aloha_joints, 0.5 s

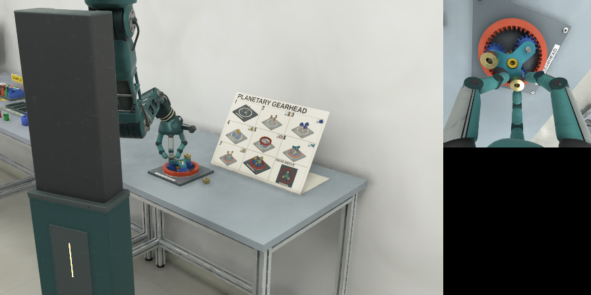R joints -15 16 84 -30 -74 -129, 514 63 66, 0 0 -100, -83 56 1, 34, tips 0 -25 152, 22 13 153, -22 12 152. Torso joints 822. Base. Camera -1075 -761 745, 88 34 -34, 37 -93 1
[-0.264, 0.274, 1.469, -0.526, -1.285, -2.257, 0.23, 0.000, -0.025, 0.152, 0.022, 0.013, 0.153, -0.022, 0.012, 0.152, 0.822, 0.000, 0.000, 0.000]

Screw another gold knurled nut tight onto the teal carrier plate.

[-0.175, 0.208, 1.560, -0.136, -1.077, -2.941, 0.24, 0.000, -0.026, 0.153, 0.022, 0.013, 0.153, -0.022, 0.013, 0.152, 0.822, 0.000, 0.000, 0.000]
